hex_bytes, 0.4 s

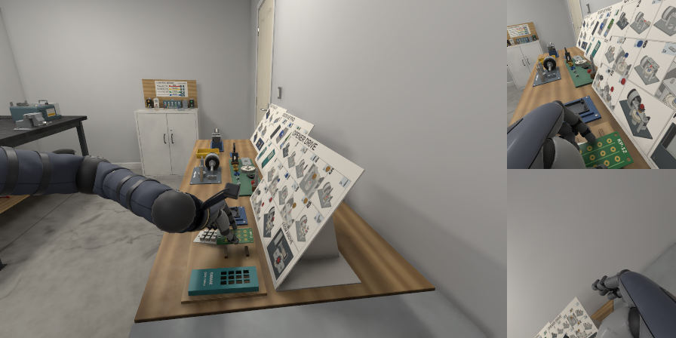R -200 62 -64, 13 -6 99, 99 -4 -13, 96, tips 15 -12 123, 21 106 124, 4 106 125, -13 107 122, -28 104 102. L -41 352 519, 46 86 23, 11 20 -97, 19, tips 15 -23 125, 15 -69 125, 7 -45 65, -10 -42 58, -22 -41 53. Camera 409, 1 34 94, 100 -2 0

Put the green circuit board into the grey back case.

8008008008008008000008008008008008008008008008008008008008008008007103CD85E6EF7F072DF6E7FD7F17F67F780E7F48008017F3800800800800800800
